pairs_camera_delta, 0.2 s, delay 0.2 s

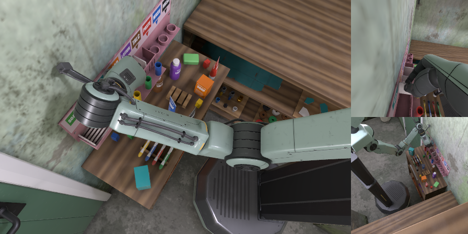R -171 -111 694, -41 4 91, 66 -68 32, 0, tips 20 46 148, 23 63 150, 8 54 76, -13 52 67. Camera 1654, 7 -36 -93

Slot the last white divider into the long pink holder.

position x=-1 y=+3 z=+8 rotation rx=+0.0 ry=-0.1 rz=+0.0 thumb thumb_x=+5 thumb_y=+10 thumb_z=-3 index index_x=+1 index_y=-10 index_z=-3 middle middle_x=+0 middle_y=+0 middle_z=+0 ring ring_x=+0 ring_y=+0 ring_z=+0
